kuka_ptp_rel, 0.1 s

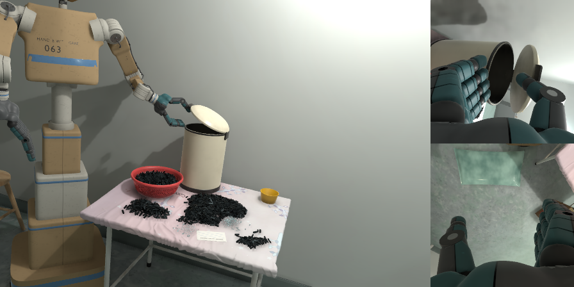R joints 52 12 49 14 -99 -84, 662 -242 1044, 0 0 -100, 0 100 0, 156, tips 0 -96 181, 43 93 184, 14 93 184, -14 93 184, -43 93 184. L joints -37 33 129 -35 -87 -90, 209 612 1077, 20 88 -43, 9 42 90, 60, tips 0 44 180, 43 -41 183, 14 -41 183, -14 -41 183, -43 -41 183. Torso joints 732. Camera 1938 -162 1472, -83 48 -27, 47 88 13

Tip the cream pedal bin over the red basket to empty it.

R: PTP_REL {A1 -0.11, A2 0.00, A3 0.25, A4 0.00, A5 -0.12, A6 0.02}
L: PTP_REL {A1 2.37, A2 5.92, A3 0.37, A4 6.00, A5 -4.56, A6 2.38}
L: GRIP(61.8)
